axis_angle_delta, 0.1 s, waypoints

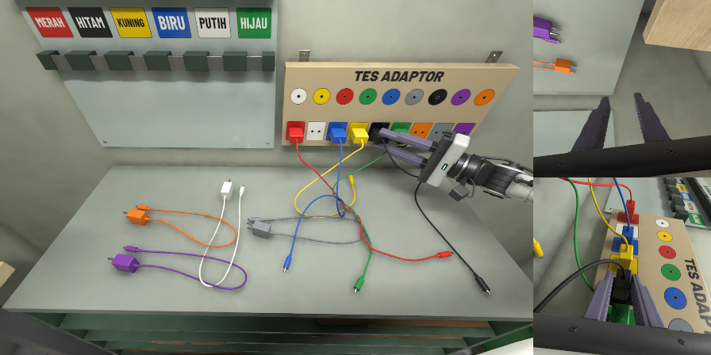R 562 -461 158, 81 58 0, -1 0 100, 29. L 486 369 213, 70 2 -71, -3 100 0, 40. Base. Head -16 43. Camera 151 -23 501, 70 -20 -68, -28 -96 0

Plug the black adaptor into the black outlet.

right position: -0.4 0.1 -0.2; rotation: 0.16 0.82 0.55 0.8; gripper: 3.7
left position: -0.1 0.0 0.0; rotation: 0.26 -0.95 0.18 0.1
base: 0.0 0.0 0.0
head: 0.9 -0.8
